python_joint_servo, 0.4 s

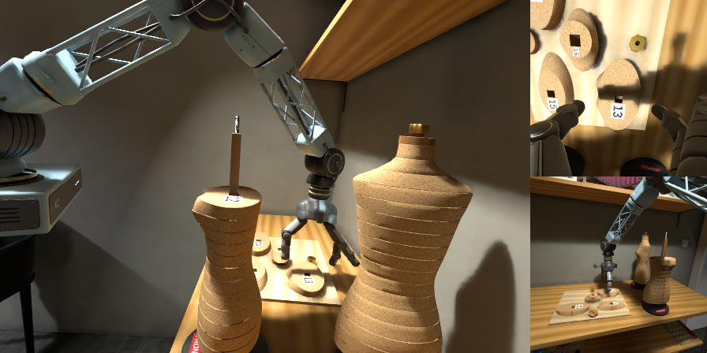R joints 20 52 19 90 -21 44 33, 777 -88 88, -5 2 -100, 90 -42 -5, 115, tips 0 -70 176, 30 124 158, 0 68 178, -30 123 158. Torso joints 529. Camera 329 -735 449, 40 90 -17, 92 -40 7
arm.servo_j([0.353, 0.910, 0.336, 1.576, -0.370, 0.771, 0.580])
arm.gripper.move(0.115)
arm.move_thumb(0.000, -0.070, 0.176)
arm.move_index(0.030, 0.124, 0.158)
arm.move_middle(0.000, 0.068, 0.178)
arm.move_ring(-0.030, 0.123, 0.158)
torso.move(0.529)

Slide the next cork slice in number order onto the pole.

arm.servo_j([0.335, 0.981, 0.305, 1.560, -0.379, 0.712, 0.589])
arm.gripper.move(0.097)
arm.move_thumb(0.000, -0.060, 0.176)
arm.move_index(0.030, 0.126, 0.157)
arm.move_middle(0.000, 0.058, 0.178)
arm.move_ring(-0.030, 0.125, 0.157)
